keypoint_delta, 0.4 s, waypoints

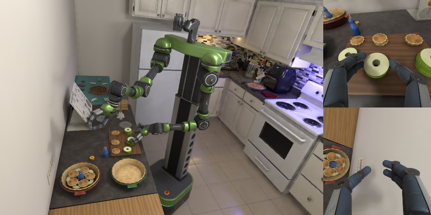R -284 635 903, -60 48 -64, -37 -87 -31, 26, tips 0 -22 145, 12 21 147, -12 21 146. L -107 999 1296, -80 53 -27, -23 15 96, 52, tips 0 35 145, 12 -32 147, -12 -36 147. Camera 1916, 6 47 88, 99 -13 0

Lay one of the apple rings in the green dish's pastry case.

R500500500501504501498496498t500499500i500501500m500500500 L500502500504498482495503519t500490499i500506499m500510499
